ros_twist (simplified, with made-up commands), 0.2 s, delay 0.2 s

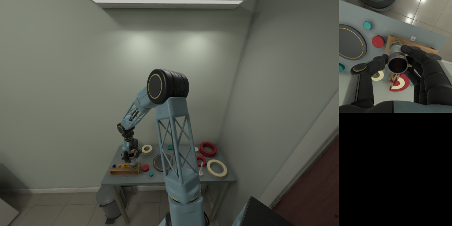R 621 -86 1021, -1 1 -100, 51 86 0, 41, tips 0 -28 176, 30 21 176, 0 36 179, -30 20 176. Camera 4 138 1722, 62 -62 -48, -71 -71 0

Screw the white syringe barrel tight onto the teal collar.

twist: {linear: {x: -0.004, y: 0.008, z: -0.002}, angular: {x: 0.03, y: -0.02, z: -1.77}}
gripper: {position: 0.026}
thumb: {thumb_x: 0.000, thumb_y: 0.000, thumb_z: 0.000}
index: {index_x: 0.000, index_y: 0.000, index_z: 0.000}
middle: {middle_x: 0.000, middle_y: 0.000, middle_z: 0.000}
ring: {ring_x: 0.000, ring_y: 0.000, ring_z: 0.000}
